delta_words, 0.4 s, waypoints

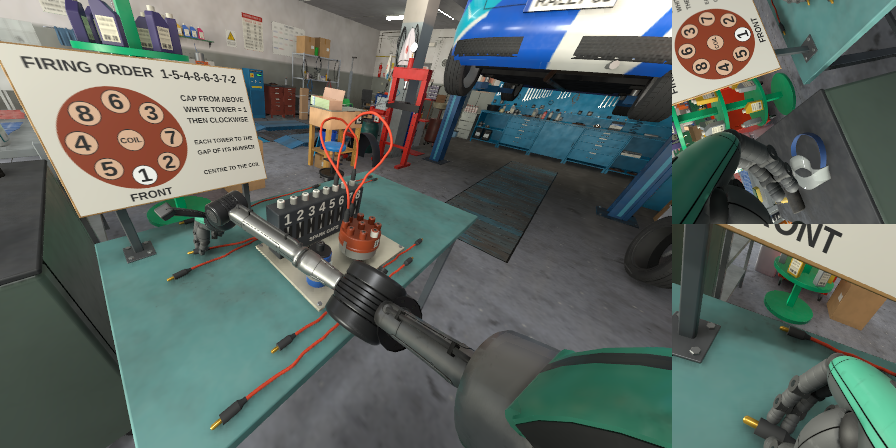R -317 421 480, -27 96 -5, -53 -10 84, 9, tips 16 34 124, 23 58 125, 6 58 125, -10 41 63, -21 40 56. L -505 92 53, -77 64 -3, -17 -25 -95, 24, tips 15 -27 125, 24 -66 125, 7 -66 125, -10 -40 66, -21 -39 60. Base. Head -30 22. Camera 1237, 6 54 84, 99 -11 0

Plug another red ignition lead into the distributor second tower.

R left 1 up 7 tipaway 0 close 9t502524491i497487495m499487494r500500496l500500497 L right 0 close 1t500500500r500500500l500500500 B500500500 E501500
